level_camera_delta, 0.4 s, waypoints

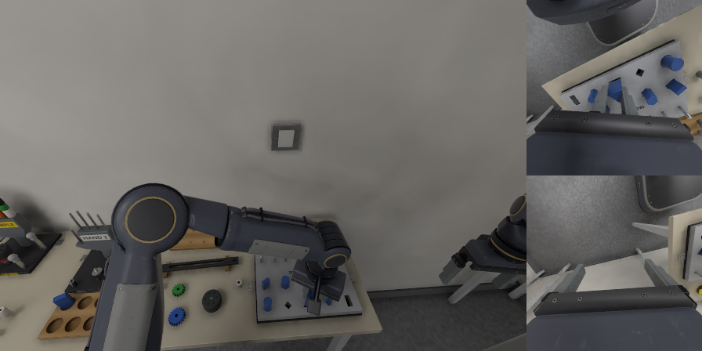R 495 505 257, 0 100 0, -99 0 10, 110. L 126 583 255, 0 100 0, -90 0 44, 23. Base. Camera 658, 0 60 80, 100 0 0

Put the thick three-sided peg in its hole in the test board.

R499500500 L500510500500499500477 B500500500
